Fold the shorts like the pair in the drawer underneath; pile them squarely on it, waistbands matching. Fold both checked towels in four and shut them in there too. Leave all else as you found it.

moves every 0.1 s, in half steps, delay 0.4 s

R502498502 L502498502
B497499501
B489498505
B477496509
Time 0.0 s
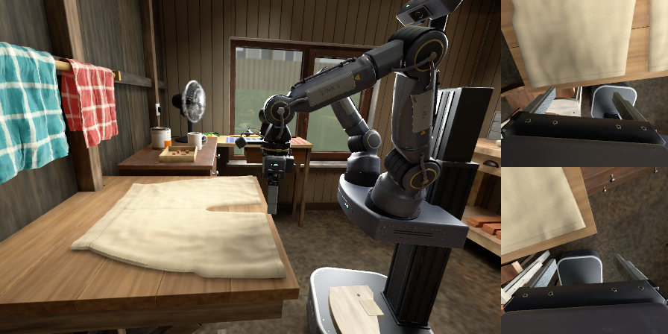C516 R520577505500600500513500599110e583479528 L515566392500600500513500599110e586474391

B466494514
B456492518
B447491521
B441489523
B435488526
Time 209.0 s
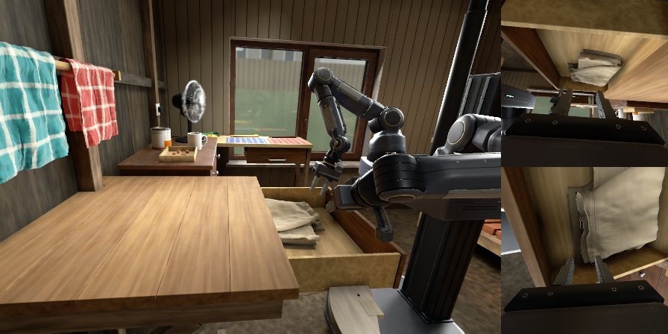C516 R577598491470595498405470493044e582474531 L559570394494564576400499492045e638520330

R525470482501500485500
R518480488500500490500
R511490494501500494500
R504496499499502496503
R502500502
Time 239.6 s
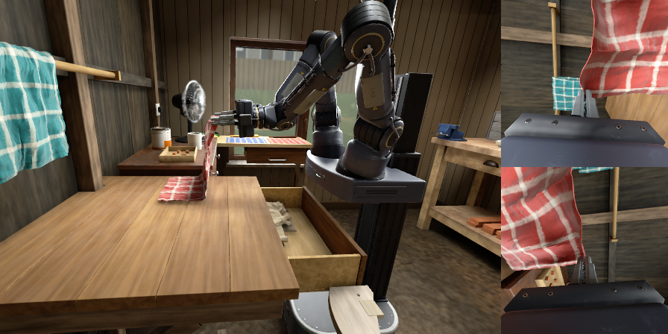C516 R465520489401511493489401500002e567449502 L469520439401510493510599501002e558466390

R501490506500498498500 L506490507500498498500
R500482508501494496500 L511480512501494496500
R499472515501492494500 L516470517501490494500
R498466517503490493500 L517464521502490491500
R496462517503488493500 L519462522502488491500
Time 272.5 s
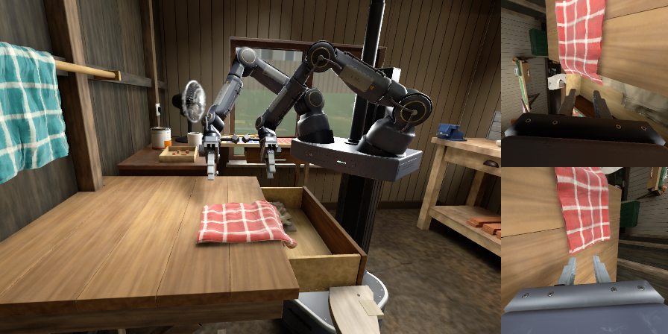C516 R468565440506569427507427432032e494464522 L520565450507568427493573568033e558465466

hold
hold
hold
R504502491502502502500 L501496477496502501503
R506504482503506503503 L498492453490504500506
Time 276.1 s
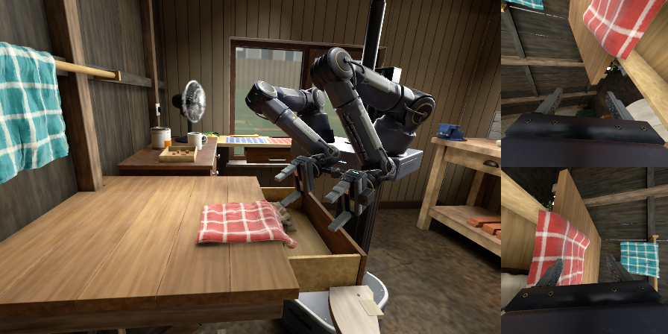C516 R523568413425534443473406479083e509500470 L548568379425534444527594521083e555481427

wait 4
R500500502 L500498502
L498498502
hold
L500498502
hold
hold
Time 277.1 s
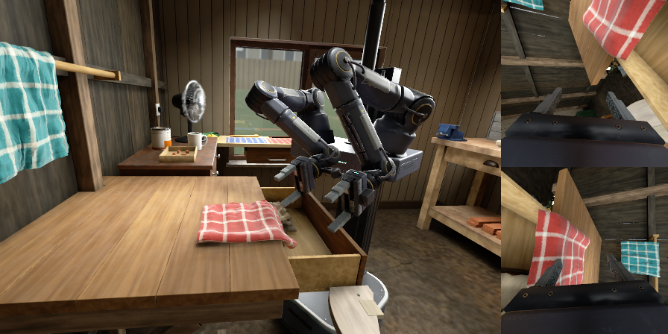C516 R522568413425534443473406479086e509500470 L548567379425534443527594521086e555480427

B497505493
B493514480
B488525465
B483534453
B480542442
B477548432
B476552426
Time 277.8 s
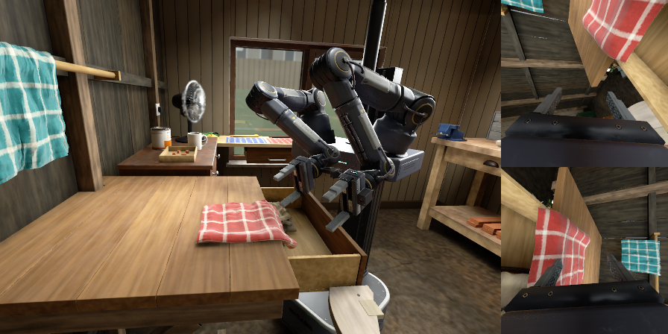C516 R522568415423534446472406480086e513500473 L547567380423534446528594520086e556480428

B475554424
B476554425
B477550430
B479546435
B481540443
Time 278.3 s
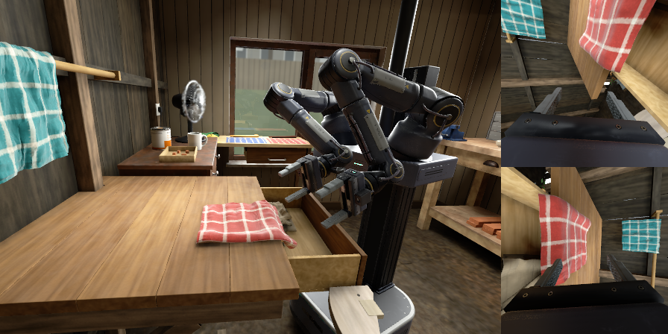C516 R528568425413534466468406488086e534500485 L544567386413534466532594513086e565480430

B485531456
B489521470
B494511484
hold
hold
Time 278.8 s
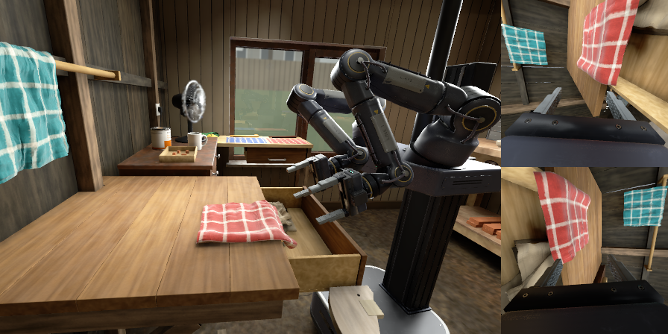C516 R536568434407534489466406496086e554500490 L542567391407534488534594505086e572480431

hold
hold
R502500500 L502500500
R502510500500500502500 L500510502500500502500
R500522500499500504504e506506478 L498522502499500504504
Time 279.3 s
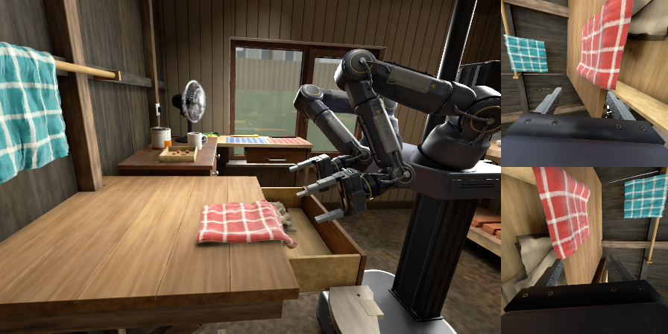C516 R537568435407534491466406497086e557500491 L541567393407534491534594504086e573480431

R498534500499500506500e509508465 L496536501497500507500
R496544499500500508507e513512456 L496544499498500509507
R494546499498498511500e515516454 L494548499500500510500
R492548500498498511500 L490548500500500510508
R488548501500500508500e522518450 L488548501498500509500
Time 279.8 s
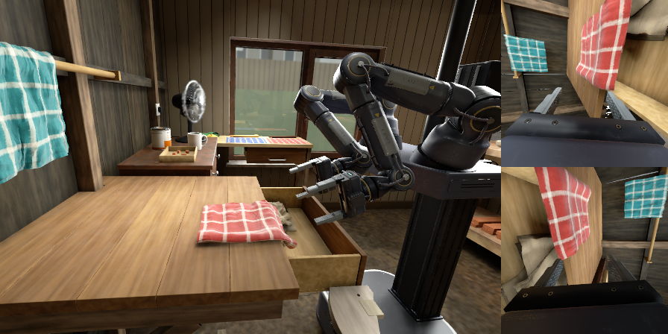C516 R537571435406532491468405497086e558502487 L541571393406532491532595503086e571486430

R486552501499500506500e530512438 L485552499497500507500
R483544498499500506500e527512447 L483546498499500506500
R477538499499500506503e521522465 L477536499499500506500
R467524497e516506472 L467524497
R458510497e515490474 L458510497500500502500
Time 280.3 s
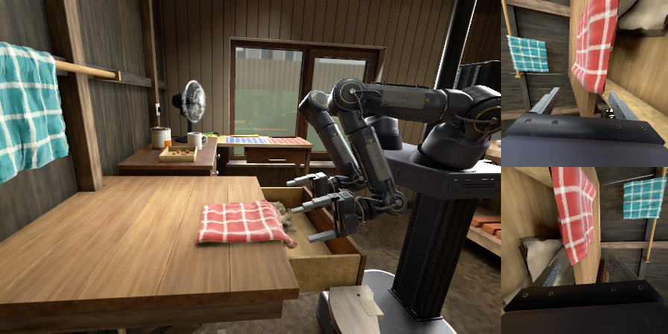C516 R534585434403523490477403498093e563506473 L537586392403524490524597502094e569504427

R452502496e512484481 L452502496
R448498497e511482483 L448498495
R448500495e511490483 L448500495
R452500496e509494486 L452500496
R462496496e505496493 L463496498
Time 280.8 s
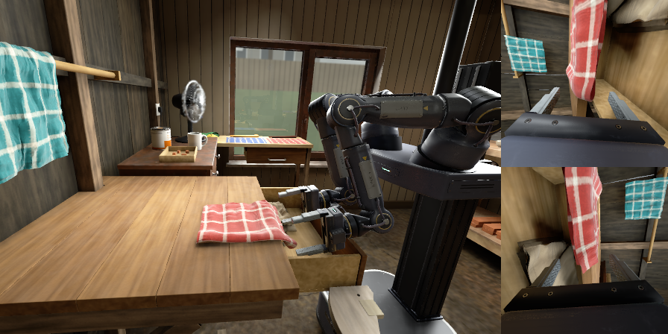C516 R524591433403520490480402498096e568507465 L528591391403520490520598502094e569508425

R475496499 L475496499
R488496501 L488496501
L498498500
hold
R502500502
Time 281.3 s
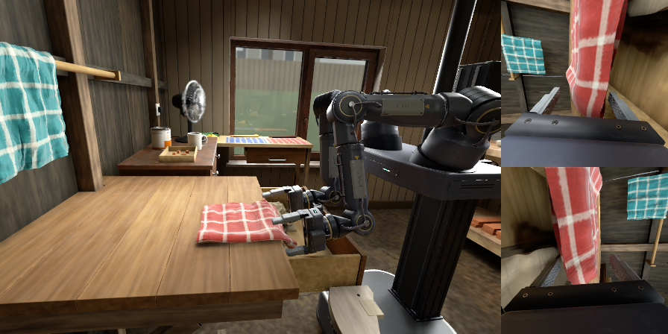C516 R513592432403521490479402498096e569505463 L517592390403521490521598502094e568507424

hold
hold
L500498502
hold
hold
L502498502
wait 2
R502490502500502500500 L502492502
R502484502 L503484503
R504480501 L505480503
R507482503 L507482503
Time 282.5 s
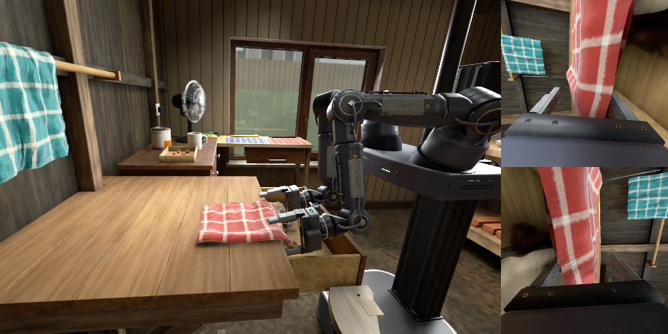C516 R512592432403521490479402498096e569505463 L516592390403521490521598502094e568506424

R513486503 L513486501
R517490502500500500496 L517490502
R519494502 L519494504
R519494502500500500486 L519494504500498500488
R515494503 L515494503
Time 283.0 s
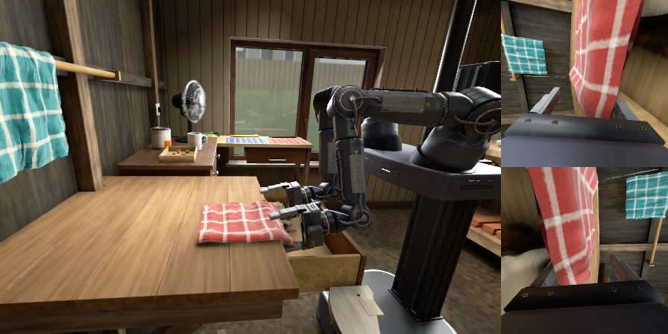C516 R513588432403521491479402498096e569501463 L517588391403521490521598502094e568503425

R511492502500500502488 L511492502500500500476
R507492503 L506490501
R504492501500500500488 L504490501500500502464
R504492501 L504492501
R506492501498500500488 L506494501498500500481
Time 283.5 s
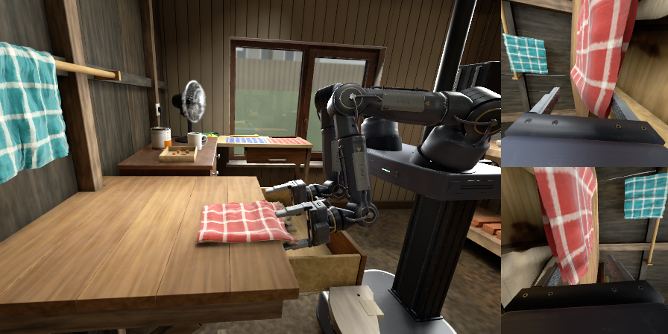C516 R517586433403521490479402498069e570500462 L521587391403521490521598502094e569502426

R507494503 L506494501
R507496503500500500489 L504494501500500500488
R506498501 L505498503
R506500501500500500489 L507502503500500500489
R504504501 L507504503
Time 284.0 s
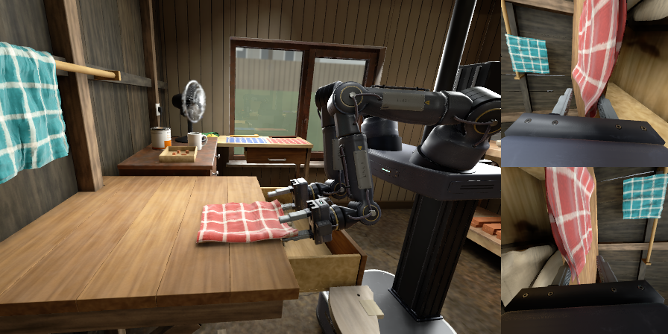C516 R518585433403521490479402498045e570498462 L522585391403521490521598502046e569501426

R504508501500500500490 L504506501500500500490
R504508501 L504508501
R505510503500500500487 L504510501500500500493
R505512503 L504510501500500500493
R504512501 L504512501
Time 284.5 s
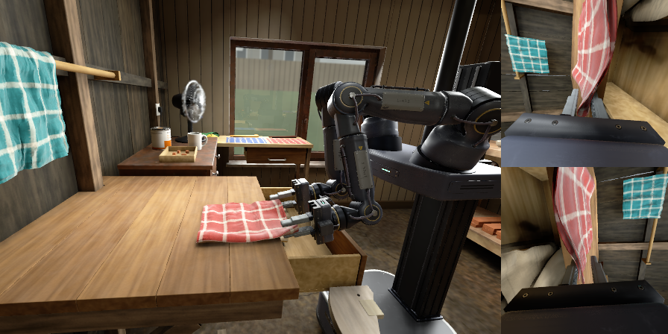C516 R519586433403521490479402498013e570499462 L523586391403521490521598502013e569502426

R502506502
R502502502
hold
hold
hold
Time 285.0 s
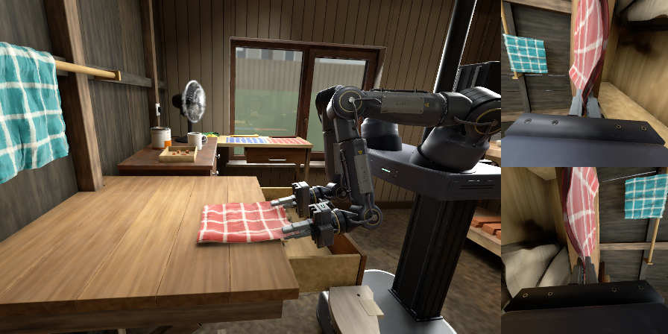C516 R520589433403521490479402498002e571502461 L524589391403521490521598502007e569505426

R502490502500500498500 L504490501500500498500
R504480501501500494500 L507480503501500494500
R506468501502500489500 L509470502502500489500
R509462502501500487500 L509464502501500487500
R509458502501500487500 L509458502501502487500
R509460502501500487500 L510460500501500487500
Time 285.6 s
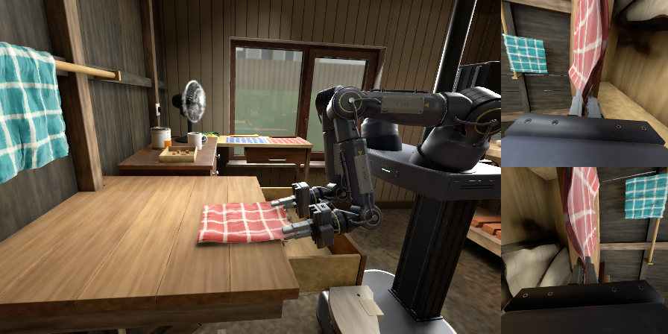C516 R520588433403522490478402498002e570499462 L524588391403522490522598502007e569502426

R506460501501500487500 L510462500501500487500
R506460501501500487500 L509460502501500487500
R509460502501500485500 L509458502501500485500
R509460502501500485500 L507458503501500485500
R507460503501502487500 L506460501501500487500
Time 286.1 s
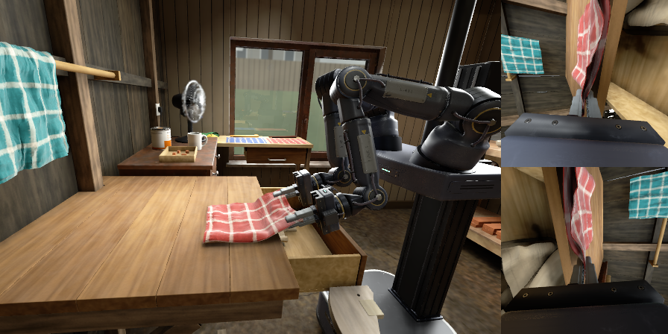C516 R522578433406533491467406497002e570484466 L526579391406533490533594504008e571486428

R506458501501502487500 L506460501501500487500
R508460500501500487500 L508460500501500487500
R507458503501500487500 L509458502501500487500
R509460502501500487500 L509458502499500488500
R509458502501500485500e505456534 L507458503501500487500
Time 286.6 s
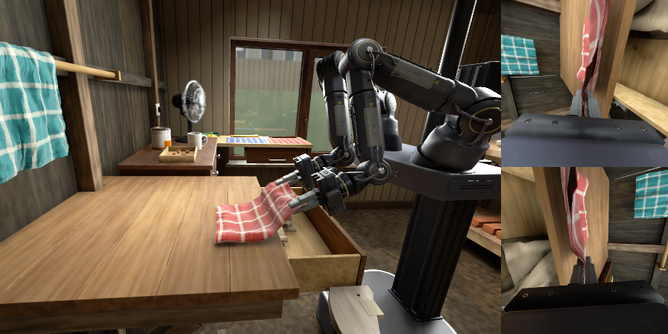C516 R523567433411545492455411496002e572470473 L528567392411546491545589505008e577469429

R509460502501500487500 L509460502501500487500
R507460503501500487500 L509458502501500487500
R509460502501500487500 L509458502500500490500
R509454502500500490500 L508454500500500490500
R509454502500500492500 L509454502502500489500
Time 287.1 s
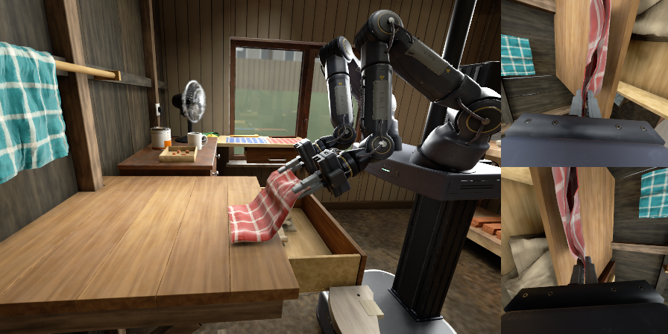C516 R525557434417555492446416495002e574458481 L529557392417555492554584506008e587452427

R509452502500500490500 L509452502502500491500
R511454502502500489500 L511454504500500492500
R511456504502500489500 L511456504500500490500
R513460503502500489500 L511460506502500489500
R513466505500500492500 L513464505502500489500
